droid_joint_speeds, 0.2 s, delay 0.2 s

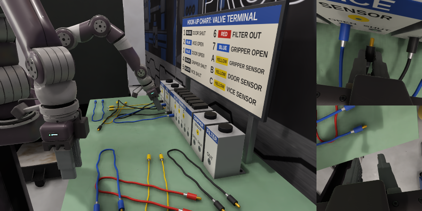R joints 52 6 22 117 0 35 -42, 249 -432 164, 0 0 -100, -18 -98 0, 30. L joints -2 49 10 88 -7 8 8, 601 169 48, 41 0 -91, -2 -100 -1, 15. Torso joints 735. Base. Camera 345 -841 448, 23 91 -35, 97 -25 -1

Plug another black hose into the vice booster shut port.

[0.00, 0.00, 0.00, 0.00, 0.00, 0.00, 0.00, 0.68, 0.00, 0.09, -0.05, -0.15, 0.04, 0.11, -0.04, 1.00, 0.000, 0.000, 0.000, 0.00]
